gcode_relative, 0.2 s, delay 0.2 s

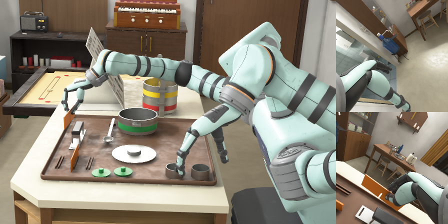R 744 -246 121, 14 25 -96, 99 -8 12, 0, tips 12 34 103, 20 44 105, 3 43 105. L 386 430 268, 0 0 -100, -87 -50 0, 81, tips 13 10 103, 18 -89 104, 3 -90 105. Base. Camera 480 1230 640, -3 -94 -33, -100 2 5

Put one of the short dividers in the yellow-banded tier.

T1 G91 G1 X-8.1 Y-43.5 Z13.1 A-0.3 B0.2 C-1.5 S0.0
T2 G91 G1 X0.0 Y-0.3 Z0.1
